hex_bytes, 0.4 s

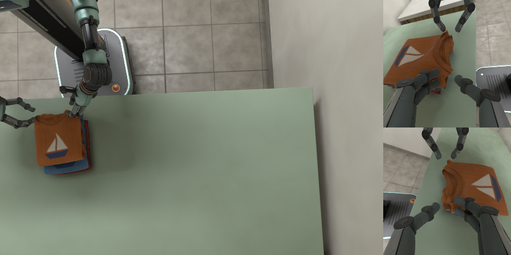R -597 1129 119, 70 71 -11, 18 -32 -93, 27, tips 0 -23 146, 12 22 147, -12 21 147. L -440 1128 146, -61 70 -36, -18 32 93, 27, tips 0 23 146, 12 -21 147, -12 -22 147. Base. Camera 1215, 1 100 6, 100 -1 0

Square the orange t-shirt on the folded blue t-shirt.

8A88866D58B28108AEC118007DB80180080D8018008188018BE7766E3748804750C128008188008007E68018007F3801800800800
